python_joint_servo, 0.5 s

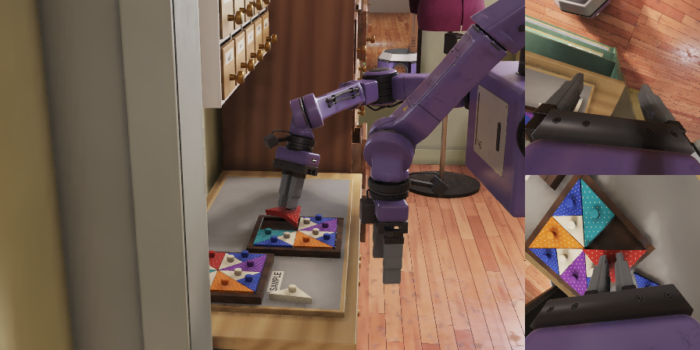R joints 80 50 95 106 -75 -84 -146, 536 -138 76, 22 24 -95, 73 -69 0, 15. L joints 168 17 -6 129 -13 -46 21, 390 310 124, 0 0 -100, 0 100 0, 94. Torso joints 709. Base. Camera 612 1492 666, -1 -95 -31, -100 2 -2
right.servo_j([1.404, 0.869, 1.663, 1.847, -1.313, -1.467, -2.546])
right.gripper.move(0.015)
left.servo_j([2.932, 0.302, -0.110, 2.245, -0.220, -0.805, 0.373])
left.gripper.move(0.094)
torso.move(0.709)
base.move(0.000, 0.000, 0.000)

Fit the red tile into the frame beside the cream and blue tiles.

right.servo_j([1.394, 0.866, 1.654, 1.843, -1.339, -1.453, -2.559])
right.gripper.move(0.013)
